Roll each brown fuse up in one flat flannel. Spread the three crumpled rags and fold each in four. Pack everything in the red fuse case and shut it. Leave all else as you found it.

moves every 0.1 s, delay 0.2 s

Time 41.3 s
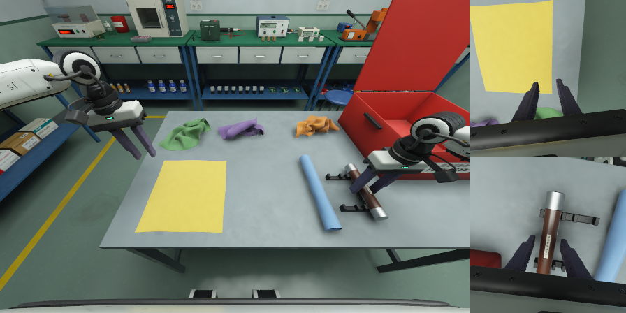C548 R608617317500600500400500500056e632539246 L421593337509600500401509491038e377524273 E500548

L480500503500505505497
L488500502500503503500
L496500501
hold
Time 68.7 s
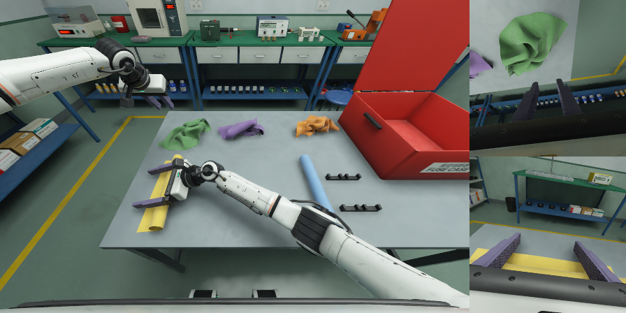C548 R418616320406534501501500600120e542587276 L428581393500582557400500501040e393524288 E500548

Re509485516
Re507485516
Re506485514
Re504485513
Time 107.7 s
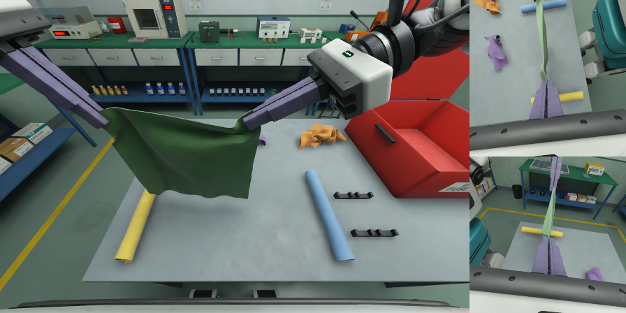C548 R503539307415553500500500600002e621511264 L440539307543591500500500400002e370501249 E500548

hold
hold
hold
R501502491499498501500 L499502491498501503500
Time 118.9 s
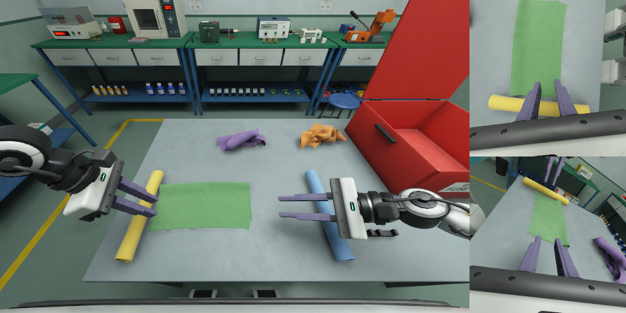C548 R530600297414545522507468594030e635537233 L444600296534594508527499404030e363528247 E500548

R506497519496502500503 L523501506495486502500
R506498521497502500500 L525501507494485503500
R506498523497502500500e498501514 L527502507494484503503
R506498525496503500500 L530502507495484503500
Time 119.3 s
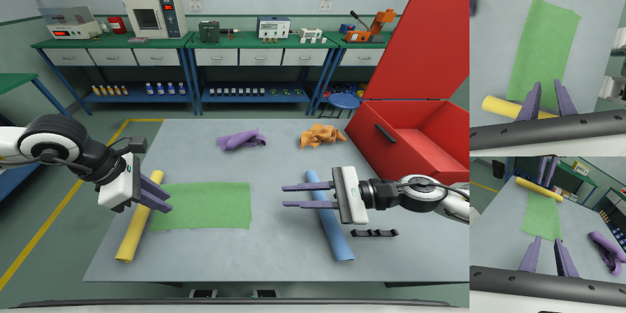C548 R533598305414546522510473596030e634539236 L453600299528596506546492412030e370525263 E500548

R505498526496503500500 L530502507495483503500
R505498527496503499500 L531503507495483503500
R505498529497503499500 L532504507495483504500
R505498530497504499500 L532504507495482504500
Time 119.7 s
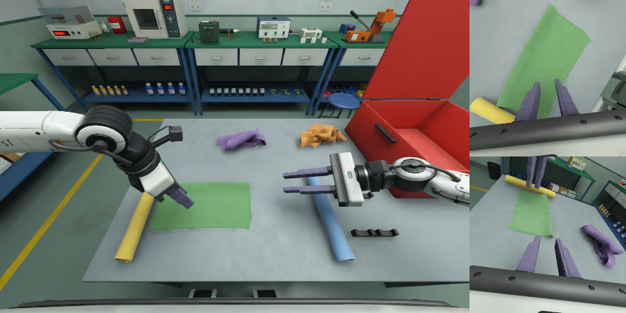C548 R535598316415547522513479597033e632539244 L466601302522597504567488427033e383521279 E500548

R504498530496504500500 L531503506496482503500
R504498530496503499500 L530503506497483503503
R504499531497503499503 L530504506497484503500
R504499532497504499500e491500520 L529505505498484503500
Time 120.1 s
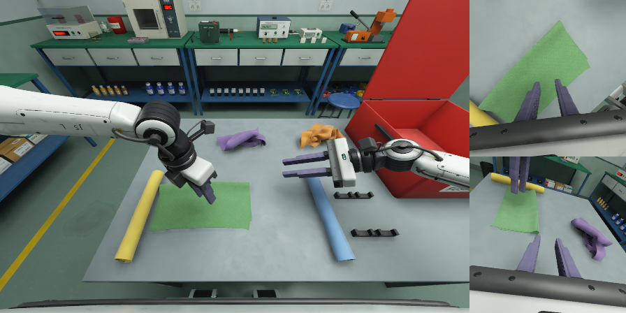C548 R537597329416549523518485597033e629541252 L480603305515599502585488448033e400520292 E500548

R504499532497504499500e489498523 L527505504498485503500
R503498532497503499500 L524505504498486503500
R503499531497503499500 L522505504499487503500
R503499530497504499500 L519505503499489503500
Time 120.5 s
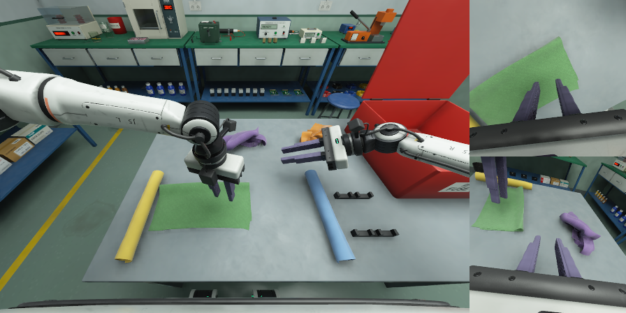C548 R539596343418551525522489597036e624541262 L493605307509600500595491470036e416520298 E500548

R503499530497504499500 L516505502499491502500
R503499529498503499500 L512506502500492502500
R503499528498503499500 L509506501500493502503
R502499527498503499503 L506507501500495502500
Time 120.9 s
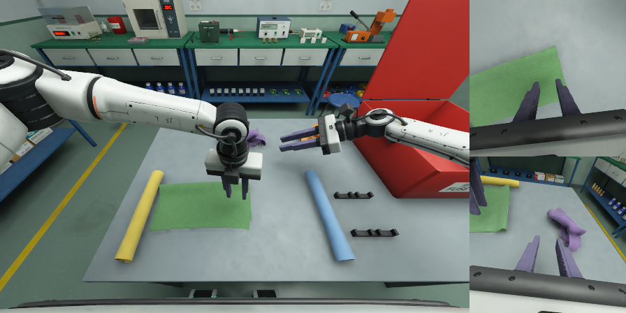C548 R540596356420554526527494596036e618542271 L501607308505600500599495487036e426521301 E500548

R502499526498503499500 L504509501500496501500
R502499524498503499500 L503512500500497501500
R502499522498503499500 L503513500500497501500
R502500520498503499500 L503513500500497501500
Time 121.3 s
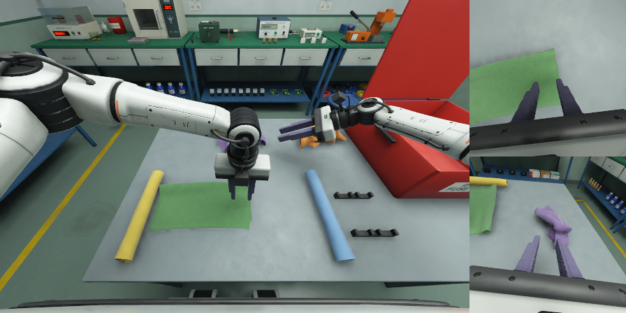C548 R542595368421555527530497595036e611542279 L503611308502600500600498495039e431523301 E500548

R502500519 L502513500501498501500
R502499516499502499500 L502511500501498501500
R502500513 L502508500e504500500
R501500508e493497504 L501504500
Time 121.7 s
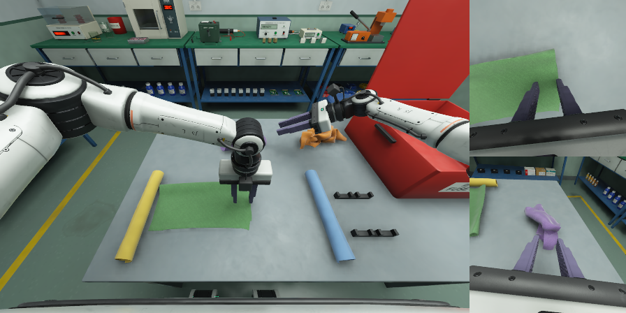C548 R542595377422557528533499594039e604542285 L504617308500600500600500498039e434526302 E500548

R500500502500501500500
hold
hold
L499503500
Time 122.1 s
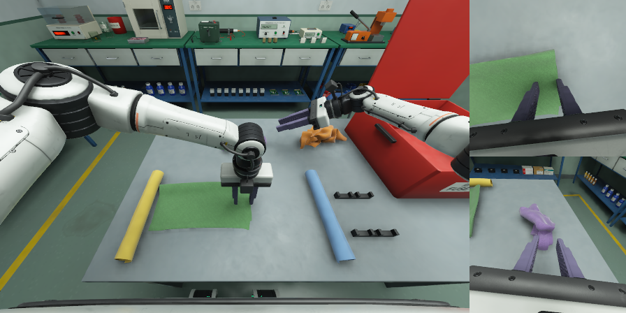C548 R543595379423557529535500594039e602542287 L505618308500600500600500499039e435526302 E500548

L498505500
L498505499
L499504499
L499502500500500500497
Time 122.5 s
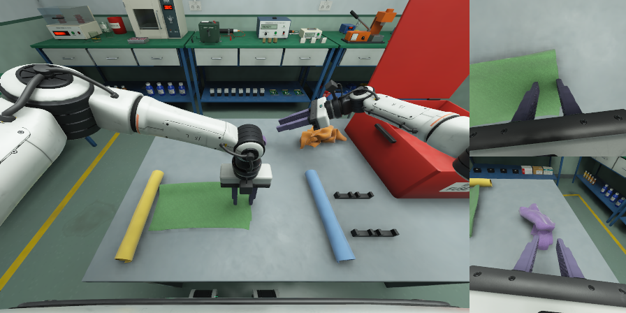C548 R543595379423557529535500594039e602542287 L504620308500600500600500499039e434526302 E500548

L499502500499500500496
L500502500499500500509
hold
hold
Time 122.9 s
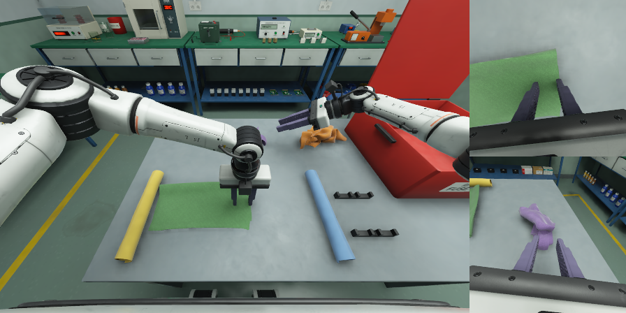C548 R543595379423557529535500594039e602542287 L504620308501600500600499499039e434527302 E500548

hold
hold
hold
hold
hold
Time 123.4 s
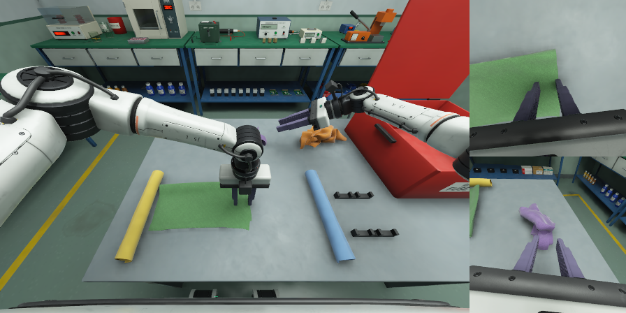C548 R543595379423557529535500594039e602542287 L504620308501600500600499499038e434527302 E500548

hold
L498502500500500501494
L497502500500500501490
L496502500
L496502500500499500490
L496502500500499500494
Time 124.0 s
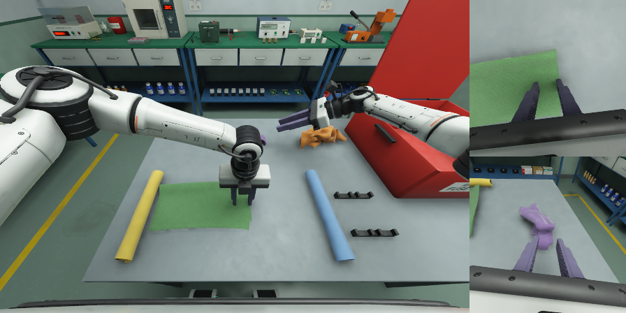C548 R543595379423557529535500594039e602542287 L504620308500600500600500499028e433527302 E500548

L496502500
hold
hold
L498502500
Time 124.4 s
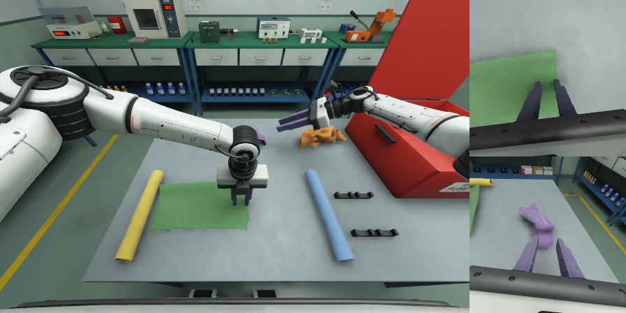C548 R543595379423557529535500594039e602542287 L503620308501600500600499500028e432526302 E500548

hold
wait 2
L498502500500500501496
L497502500500500501490
L496502500
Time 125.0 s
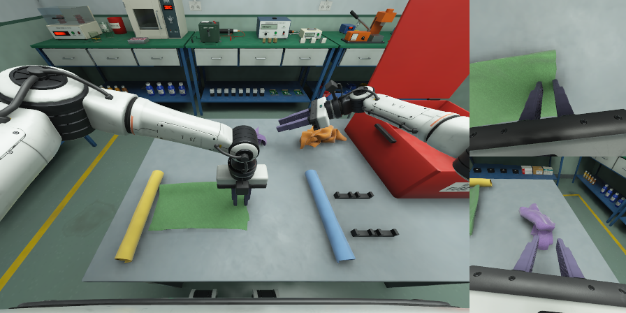C548 R543595379423557529535500594039e602542287 L502620308501600500600499500019e432526302 E500548

L496502500500500500497
L497502500
L496502501500500501495
L495502501500500501495
